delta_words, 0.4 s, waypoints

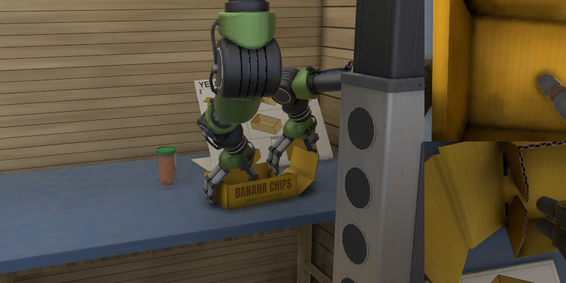R 203 422 1391, -20 97 10, -89 -14 -45, 82, tips 0 -51 146, 12 48 147, -12 48 146. L 37 463 1303, -16 94 30, 90 2 43, 86, tips 0 52 145, 12 -51 147, -12 -52 146. Base. Camera 1263, 0 24 97, 100 1 0

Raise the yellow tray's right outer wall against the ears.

R left 17 up 14 near 7 tipnear 5 tipleft 10 close 3t500503500i500500500m500502500 L left 2 down 14 near 2 tipnear 2 tipleft 3 open 2t500504501i500500500m500501500 B500500500
